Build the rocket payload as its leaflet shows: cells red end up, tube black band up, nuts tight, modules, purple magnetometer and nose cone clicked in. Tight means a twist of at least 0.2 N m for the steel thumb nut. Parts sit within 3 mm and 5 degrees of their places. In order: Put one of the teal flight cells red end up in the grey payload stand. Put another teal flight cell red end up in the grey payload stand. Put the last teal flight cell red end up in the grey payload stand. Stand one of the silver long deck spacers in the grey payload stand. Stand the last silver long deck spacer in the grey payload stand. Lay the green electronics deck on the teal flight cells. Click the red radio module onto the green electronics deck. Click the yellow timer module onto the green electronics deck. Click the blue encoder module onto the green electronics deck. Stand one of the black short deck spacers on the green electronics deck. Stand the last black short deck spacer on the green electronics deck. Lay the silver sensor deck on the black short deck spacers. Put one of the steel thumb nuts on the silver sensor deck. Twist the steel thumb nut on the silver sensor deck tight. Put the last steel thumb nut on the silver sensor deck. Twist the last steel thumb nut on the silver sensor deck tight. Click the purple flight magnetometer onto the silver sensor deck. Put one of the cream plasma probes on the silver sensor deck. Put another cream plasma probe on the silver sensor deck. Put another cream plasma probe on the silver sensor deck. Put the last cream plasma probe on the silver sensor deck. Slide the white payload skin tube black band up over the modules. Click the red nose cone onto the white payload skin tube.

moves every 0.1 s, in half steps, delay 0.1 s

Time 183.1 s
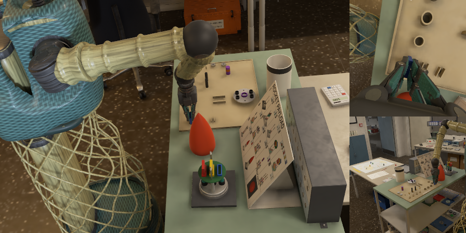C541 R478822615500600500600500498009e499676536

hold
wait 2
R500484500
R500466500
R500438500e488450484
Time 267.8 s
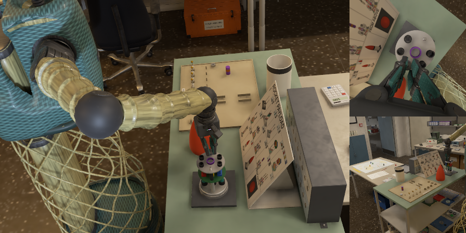C541 R499784526500600500408500461012e437662444

R500500500500398500500e499504498
R498498501499398498500
R498498501500398500500e499502498
R501498502500398500500
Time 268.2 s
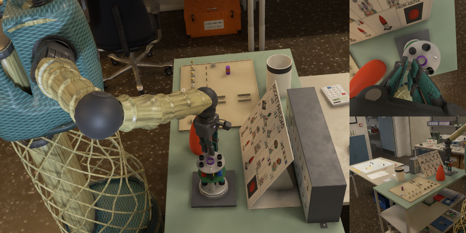C541 R499784525500600500460500408012e437662444

R500500500500398500500e499502498
R498500501500398500500e499502498
R498500501500400500500e499504498
R501500502500400500500e502504499
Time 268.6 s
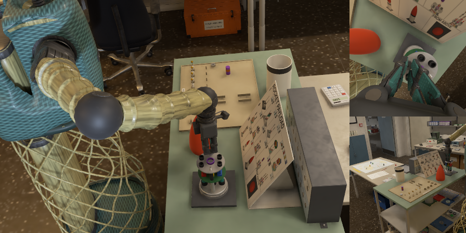C541 R499784525500600500535500406012e437663444

R501500502500398500500
R500500503500398500500e500498500
R498498501500398500500e499506498
R498498501500398500500
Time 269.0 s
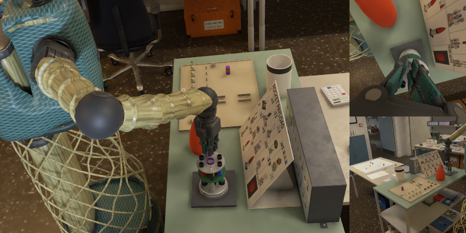C541 R499784525500600500590500456012e437663444

R498500501500398500500e500500500
R500500503500398500500
R500500503500400500500e499502498
R498498501500398500500
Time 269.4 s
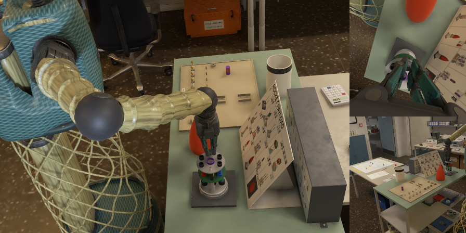C541 R499784526500600500595500530012e437663444

R498500501500398500500e498502497
R501498502500400500500
R498500501500400500500e499504498
R498498501500398500500e498506497
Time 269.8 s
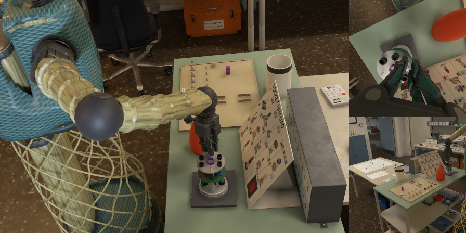C541 R499784525500600500549500587012e437663444

R498500501501398502500
R498500501501398502500e500500500
R500500503500398500500e500506497
R500502503500412500500
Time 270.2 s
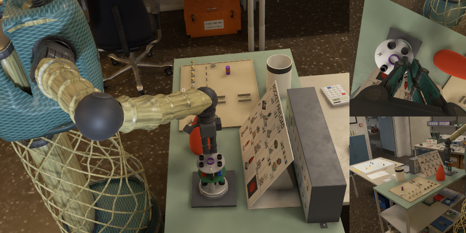C541 R498784526500600500474500597012e437664443

R500510500500450500500
R500514500500496500500
R498510501500548500500e503506500
R500510500500586500500e502508499
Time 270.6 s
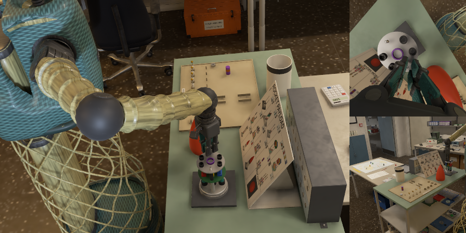C541 R499785526500600500452500588012e437664444

R500510500500602500500e502508499
R499510498500604500500e503506500
R499510498500604500500e501500502
R499510498501604502500e501502502
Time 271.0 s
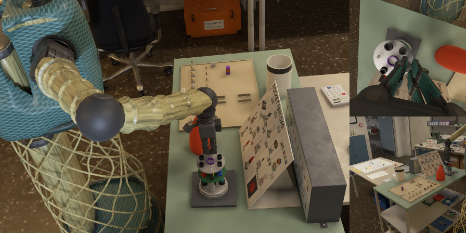C541 R499785526501600500522500597012e437664444

R499510498501604502500e502506499
R498510497500606500500e503504500
R496510498500606500500e503506500
R496510498498604501500e503504500
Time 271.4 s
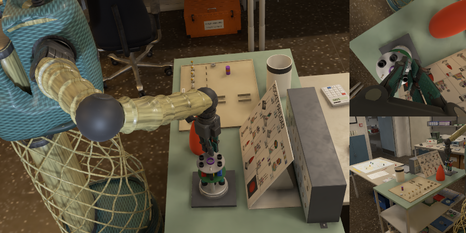C541 R499785526501600500584499555012e437664444

R496510498500604503500e504502502
R496510498500604500500e501502502
R496510498500604500500e503506500
R496510498498604501500e504502502
